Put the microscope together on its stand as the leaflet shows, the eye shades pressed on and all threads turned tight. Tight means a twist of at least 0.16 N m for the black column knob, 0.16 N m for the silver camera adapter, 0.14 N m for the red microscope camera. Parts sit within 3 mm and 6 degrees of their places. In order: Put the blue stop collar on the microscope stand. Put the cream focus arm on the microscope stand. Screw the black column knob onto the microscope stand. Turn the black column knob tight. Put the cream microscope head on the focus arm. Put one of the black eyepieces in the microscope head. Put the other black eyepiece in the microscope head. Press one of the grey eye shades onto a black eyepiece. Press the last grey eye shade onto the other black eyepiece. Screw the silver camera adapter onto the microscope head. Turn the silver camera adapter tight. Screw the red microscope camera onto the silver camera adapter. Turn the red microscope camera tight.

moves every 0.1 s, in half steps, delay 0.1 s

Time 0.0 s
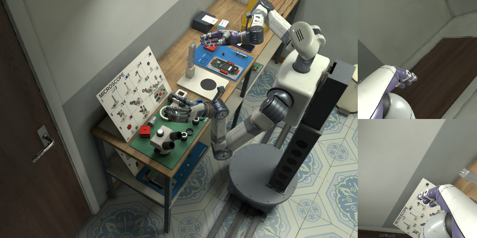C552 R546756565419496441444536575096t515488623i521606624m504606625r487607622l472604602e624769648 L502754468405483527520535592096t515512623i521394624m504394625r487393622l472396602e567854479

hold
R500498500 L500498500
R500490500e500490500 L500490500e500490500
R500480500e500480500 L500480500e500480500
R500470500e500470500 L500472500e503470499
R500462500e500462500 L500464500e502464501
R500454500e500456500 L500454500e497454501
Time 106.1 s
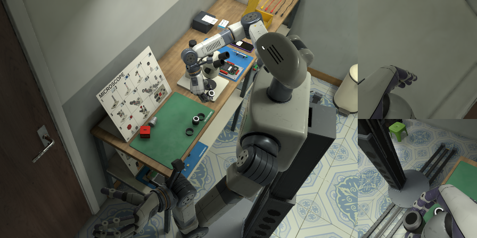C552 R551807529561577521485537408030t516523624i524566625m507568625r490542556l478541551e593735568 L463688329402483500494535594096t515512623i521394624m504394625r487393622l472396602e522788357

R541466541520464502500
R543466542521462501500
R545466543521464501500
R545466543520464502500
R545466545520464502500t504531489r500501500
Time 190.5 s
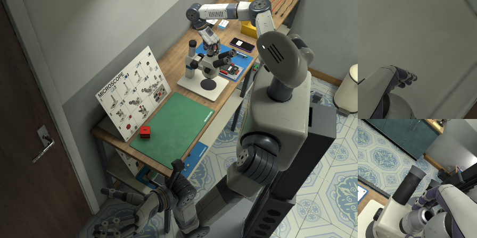C552 R552791589500600500583500444039t515520624i523573626m506574625r490540566l478539559e598719570 L463688329402483500494535594096t515512623i521394624m504394625r487393622l472396602e523788357

R499500502500506500500t500504500i500499500m500496500
R499500502500506500500t501500500m500496500
R500500500500508500500t501500500m500501500
R500500500500514500500t501506499i500495499m500498499
R500500500500528500500t501514497i499493498m500495498r500500497l501501498e502494501
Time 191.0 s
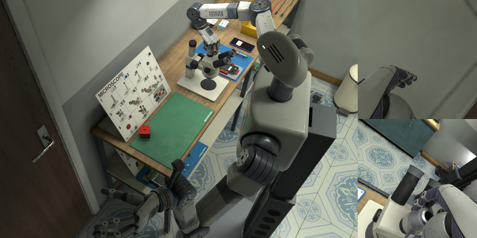C552 R552791589500600500579500439035t515521624i524571626m506571625r490540566l478539559e598720570 L463688329402483500494535594096t515512623i521394624m504394625r487393622l472396602e523788357

R499500502500546500500t501518496i499491498m500492498 Le497500498
R500500500500576500500r500500497l501501497
R500500500500600500500t502516496i499490498m500492498r500500497l501500498
R500500500500618500500t503516496l500500498
R500500500501620503500r500500497l500500498
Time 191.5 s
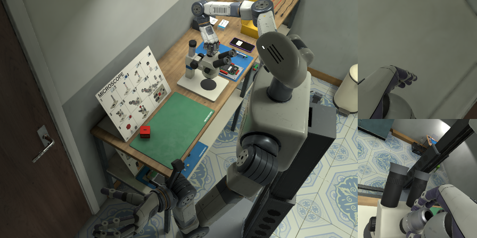C552 R552791590501600500542500409031t514524624i524570625m506570625r490540562l479540556e602720570 L462688329402483500494535594096t515512623i521394624m504394625r487393622l472396602e522788357

R500500500501620503500r500500497l500500498
R500500500500620500500
R500500500500622500500r500501497l500501498e606498470 Le500502500
R500500500500620500500
R501502498501620503500
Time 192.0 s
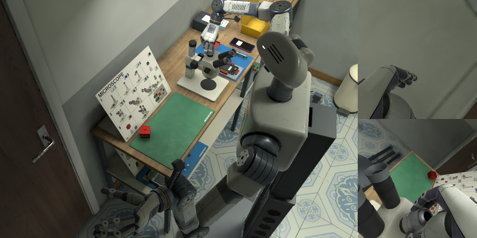C552 R552791590501600500445501416031t515524624i524570625m506569625r490540559l479540554e622719566 L463688329402483500494535594096t515512623i521394624m504394625r487393622l472396602e522788357

R501500498502616501500r499501499l500501498
R500500500502604501500e575486460
R498500499502592501500
R500500500502582501500t503517496r500501499
R500500500502572501500
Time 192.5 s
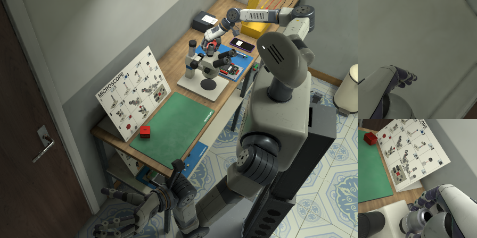C552 R552792590501600500400501493031t515523624i524569625m506569625r490542557l478542551e643716556 L463688329402483500494535594096t515512623i521394624m504394625r487393622l472396602e522788357

R498500499500564500500
R498500499500560500500
R498502499498558499500e504500498
R499502497498566499500e512534495
R498502499500574500500
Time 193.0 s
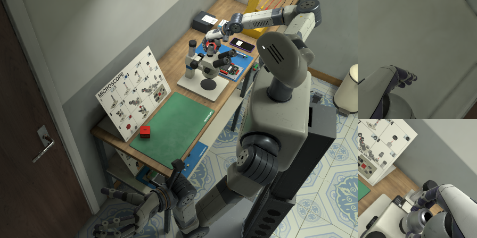C552 R552792589500600500411500545031t514523624i524569625m506569625r490542556l478542551e645709554 L463688329402483500494535594096t515512623i521394624m504394625r487393622l472396602e522788357

R498502499500582500500e489538510
R498502499501596498500t505517496r500501500
R497502501501610498500
R497502501501618498500e419522547 Le502500501
R497500501498622499500
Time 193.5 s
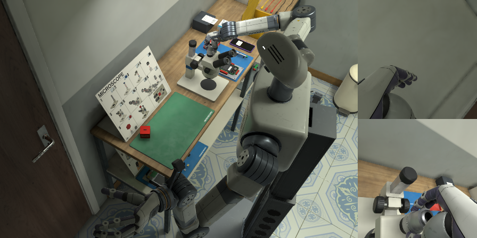C552 R552792589500600500463500593031t514523624i524569625m506569625r490543556l478542551e641717558 L463688329402483500494535594096t515512623i521394624m504394625r487393622l472396602e522788357

R497500501499622497500
R497502501499624497500
R497502501499622497500
R497500501499622497500
R497500501498622496500
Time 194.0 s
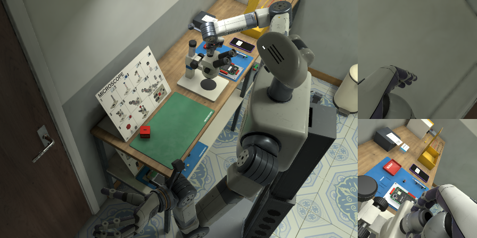C552 R552792589498600501559500581031t514523624i524569625m506569625r490543556l478542551e617719567 L463688328402483500494535594096t515512623i521394624m504394625r487393622l472396602e522788357

R497500501498618496500
R497500501497582498500t506518496
R497500501498538499500
R499500502
hold
